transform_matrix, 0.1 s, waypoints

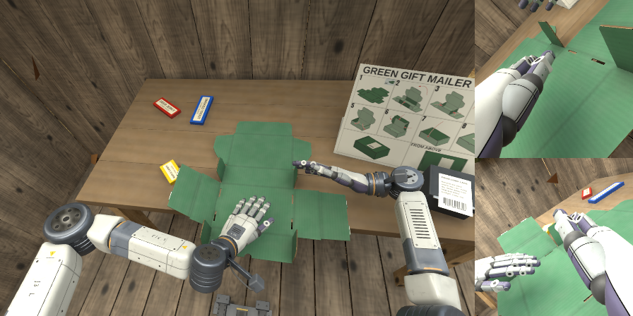R 599 -234 916, -57 74 -35, 74 65 17, 29, tips 55 104 74, 27 143 97, 5 153 102, -18 144 97, -40 123 85. L 498 -73 834, 23 -8 -97, -91 33 -24, 30, tips 56 -104 74, 26 -144 97, 4 -153 102, -18 -145 98, -40 -123 85. Base. Camera 257 -143 1533, 58 18 -80, 16 -98 -10
right matrix: -0.354 0.742 -0.569 0.599 0.161 0.648 0.745 -0.234 0.921 0.172 -0.349 0.916; gripper: 0.029; thumb: 0.055 0.104 0.074; index: 0.027 0.143 0.097; middle: 0.005 0.153 0.102; ring: -0.018 0.144 0.097; little: -0.040 0.123 0.085
left matrix: -0.341 -0.911 0.231 0.498 -0.940 0.332 -0.081 -0.073 -0.003 -0.245 -0.970 0.834; gripper: 0.030; thumb: 0.056 -0.104 0.074; index: 0.026 -0.144 0.097; middle: 0.004 -0.153 0.102; ring: -0.018 -0.145 0.098; little: -0.040 -0.123 0.085
base: 0.000 0.000 0.000

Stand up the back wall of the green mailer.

right matrix: -0.359 0.744 -0.564 0.599 0.170 0.646 0.744 -0.234 0.918 0.172 -0.358 0.916; ring: -0.018 0.144 0.098; little: -0.039 0.122 0.086
left matrix: -0.336 -0.913 0.231 0.499 -0.942 0.327 -0.079 -0.072 -0.003 -0.244 -0.970 0.834; thumb: 0.056 -0.104 0.075; index: 0.026 -0.143 0.097; middle: 0.005 -0.153 0.103; ring: -0.018 -0.144 0.099; little: -0.040 -0.122 0.086
base: 0.003 0.000 0.003
